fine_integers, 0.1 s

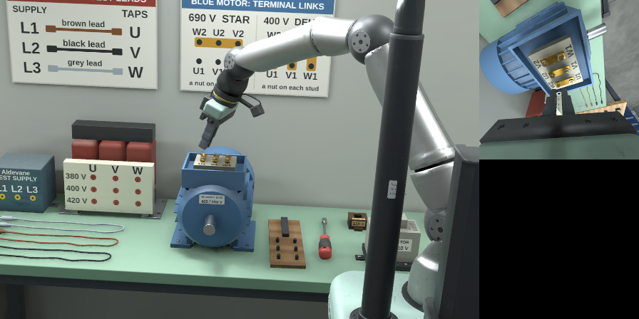R 439 516 262, 12 36 -93, -95 30 0, 9. Camera -1182 352 800, 94 5 -34, 6 -100 4
43901,51558,26229,-16558,22676,3230,907

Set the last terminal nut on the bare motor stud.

43961,51685,25626,-16534,22640,3241,0
